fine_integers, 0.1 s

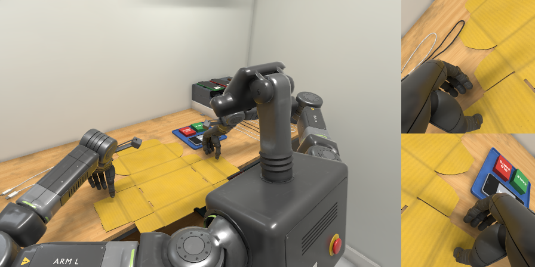R 477 -199 849, -13 2 -99, 99 -8 -13, 44, tips 15 18 125, 21 76 126, 4 77 125, -13 77 122, -27 79 109. L 522 208 856, -13 1 -99, -98 15 13, 44, tips 15 -17 124, 21 -76 125, 4 -76 125, -12 -77 122, -27 -79 109. Base. Camera -113 388 1384, 66 -58 -47, -65 -76 3
47673,-19891,84946,-22351,-20555,1307,4403,1517,1754,12465,2065,7640,12562,384,7673,12516,-1254,7689,12175,-2731,7887,10877,52223,20798,85604,19913,-23083,-1383,4368,1520,-1750,12427,2091,-7644,12521,414,-7592,12524,-1238,-7722,12187,-2736,-7894,10905,0,0,0

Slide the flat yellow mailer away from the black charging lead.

47625,-19871,84951,-22347,-20579,1293,4433,1513,1685,12449,2061,7661,12564,384,7702,12527,-1259,7695,12171,-2745,7974,10950,52219,20761,85583,19948,-23018,-1451,4352,1524,-1766,12441,2086,-7574,12532,413,-7611,12529,-1241,-7705,12184,-2732,-7879,10905,6,-18,0
